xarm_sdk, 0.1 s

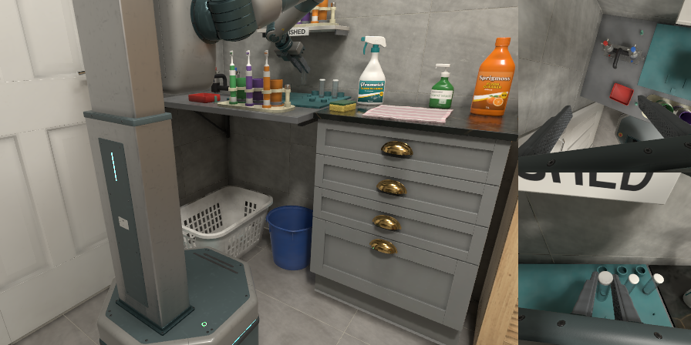R 766 -81 1007, 78 -13 -61, -16 -99 0, 26. L 498 263 1335, 7 31 -95, 42 -87 -25, 128. Base. Camera -654 -836 1093, 76 55 -35, 58 -81 -1
right.set_servo_cartesian([766.0, -81.1, 1007.2, -179.8, -52.2, -9.6])
right.set_gripper_position(169)
left.set_servo_cartesian([497.5, 262.8, 1334.5, -165.0, -11.2, 22.9])
left.set_gripper_position(850)
base.move(0.0, 0.0, 0.0)

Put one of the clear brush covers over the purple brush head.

right.set_servo_cartesian([712.8, -59.7, 1045.2, -180.0, -52.0, -9.7])
right.set_gripper_position(149)
left.set_servo_cartesian([497.1, 263.2, 1334.5, -165.1, -11.3, 22.9])
